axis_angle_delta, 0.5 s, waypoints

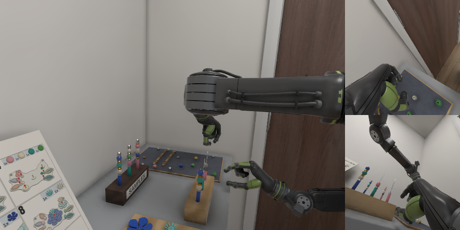R 415 157 59, 69 68 -26, 31 5 95, 15, tips 15 26 125, 15 68 125, 7 43 74, -10 40 66, -22 39 60. L 576 89 106, -1 0 -100, -29 96 1, 16, tips 17 -24 106, 18 -67 107, 6 -43 74, -10 -40 66, -21 -39 59. Base. Camera -19 677 404, 82 -54 -21, -54 -84 3

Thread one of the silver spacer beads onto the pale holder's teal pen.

right position: 0.0 0.0 0.0; gripper: 1.5; thumb: 0.0 0.0 0.0; index: 0.0 0.1 0.1; ring: 0.0 0.0 0.0; little: 0.0 0.0 0.0
left position: 6.6 -7.7 -6.3; rotation: 0.02 -0.03 1.00 21.9; gripper: 1.2; thumb: 0.1 -0.4 0.0; index: 0.0 0.2 0.0; middle: 0.1 0.0 0.1; ring: 0.0 0.0 0.1; little: 0.0 0.0 -0.1
base: 0.0 0.0 0.0
